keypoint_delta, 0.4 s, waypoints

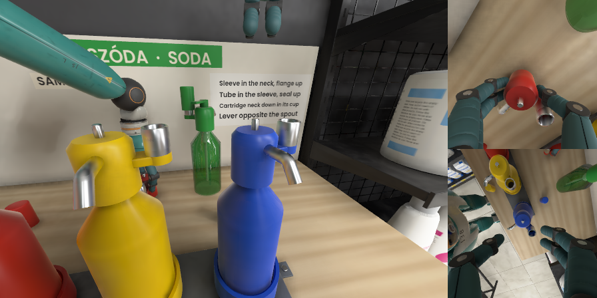R 33 -65 167, -1 100 -1, 17 1 98, 59, tips 0 -39 145, 12 38 147, -12 37 147. L -216 255 380, 0 100 -1, 77 0 -64, 41, tips 0 29 144, 12 -29 146, -12 -30 146. Base. Camera 300, 0 37 93, 100 0 0

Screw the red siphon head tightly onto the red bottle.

R500500500499499495501499504t500500500i500500500m500500500 L496424497492500513510499488t500470487i500524492m500526492 B500500500
